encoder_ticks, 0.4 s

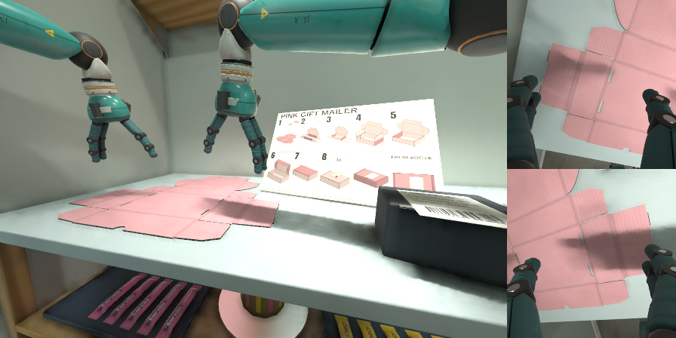R joints 121 19 -63 75 -106 90 6, 542 160 924, 27 17 -95, -23 -94 -24, 126, tips 0 -74 146, 12 73 147, -12 73 147. L joints 117 103 -87 94 -80 73 -58, 548 476 923, 27 1 -96, 24 -97 6, 126, tips 0 75 146, 12 -73 147, -12 -73 147. Torso joints 365. Base. Head 14 8. Camera 182 22 947, 96 24 -14, 24 -97 0
3422,2260,1333,2896,844,3069,2114,126,0,-74,146,12,73,147,-12,73,147,3381,3216,1056,3114,1136,2883,1387,126,0,75,146,12,-73,147,-12,-73,147,365,0,0,2048,2207,2139

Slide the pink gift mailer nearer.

3410,2268,1317,2894,809,3044,2135,121,0,-70,146,12,69,147,-12,69,147,3358,3201,1050,3093,1117,2826,1415,115,0,67,147,12,-67,148,-12,-67,148,365,0,0,2048,2207,2139
